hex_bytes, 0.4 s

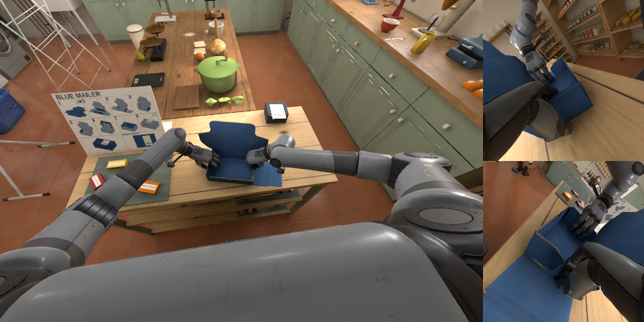R 61 693 387, 2 99 13, -99 0 11, 0, tips 16 37 123, 24 49 124, 6 51 124, -13 53 120. L -155 691 382, 15 99 -1, -99 15 6, 34, tips 17 -30 123, 27 -80 125, 6 -81 125, -16 -80 121. Head -8 59. Camera 1493, 0 86 52, 100 0 0

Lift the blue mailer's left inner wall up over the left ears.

800800800800800800FFF8008008008008008008008008008008008008008008008228137E6FFF8296997707F68D87CE8008647E57FE8207F4800800
